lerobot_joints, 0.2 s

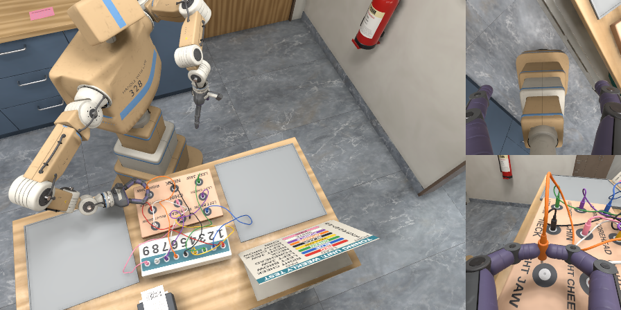R joints 29 96 -121 117 52 30 138, 228 -365 77, 71 63 -32, 66 -75 0, 5, tips 0 -12 129, 0 10 130. L joints 118 -14 -103 78 -76 30 -87, 347 -18 188, 0 0 -100, 0 -100 0, 126, tips 0 75 146, 0 -74 147. Torso joints 530. Base. Camera 642 -785 1310, -9 47 -88, 97 26 3
{"right_j1.pos": 29.5, "right_j2.pos": 95.8, "right_j3.pos": -120.6, "right_j4.pos": 117.4, "right_j5.pos": 52.3, "right_j6.pos": 29.8, "right_j7.pos": 138.3, "right_grip.pos": 4, "right_thumb_x.pos": 0.0, "right_thumb_y.pos": -11.8, "right_thumb_z.pos": 129.2, "right_index_x.pos": 0.0, "right_index_y.pos": 10.0, "right_index_z.pos": 130.0, "left_j1.pos": 117.9, "left_j2.pos": -14.3, "left_j3.pos": -102.7, "left_j4.pos": 77.9, "left_j5.pos": -76.1, "left_j6.pos": 29.6, "left_j7.pos": -87.1, "left_grip.pos": 100, "left_thumb_x.pos": 0.0, "left_thumb_y.pos": 74.6, "left_thumb_z.pos": 146.0, "left_index_x.pos": 0.0, "left_index_y.pos": -74.0, "left_index_z.pos": 146.6, "t1.pos": 529.9, "forward.pos": 0.0, "left.pos": 0.0, "turn_left.pos": 0.0}

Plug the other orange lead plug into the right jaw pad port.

{"right_j1.pos": 29.5, "right_j2.pos": 95.7, "right_j3.pos": -120.6, "right_j4.pos": 117.4, "right_j5.pos": 52.2, "right_j6.pos": 29.6, "right_j7.pos": 138.3, "right_grip.pos": 0, "right_thumb_x.pos": 0.0, "right_thumb_y.pos": -4.7, "right_thumb_z.pos": 126.1, "right_index_x.pos": 0.0, "right_index_y.pos": -1.0, "right_index_z.pos": 125.0, "left_j1.pos": 117.9, "left_j2.pos": -14.4, "left_j3.pos": -102.8, "left_j4.pos": 77.7, "left_j5.pos": -76.1, "left_j6.pos": 29.7, "left_j7.pos": -87.2, "left_grip.pos": 100, "left_thumb_x.pos": 0.0, "left_thumb_y.pos": 74.6, "left_thumb_z.pos": 146.0, "left_index_x.pos": 0.0, "left_index_y.pos": -74.0, "left_index_z.pos": 146.6, "t1.pos": 529.9, "forward.pos": 0.0, "left.pos": 0.0, "turn_left.pos": 0.0}
